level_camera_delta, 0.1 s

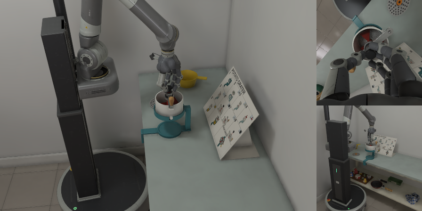R 19 933 1407, 0 100 0, 64 0 77, 25, tips 0 -21 174, 30 8 174, 0 28 178, -30 9 174. Base. Camera 1212, -2 60 80, 100 3 0

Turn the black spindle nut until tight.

R501499504500548500486t500513495i500503501m500486496r500503501
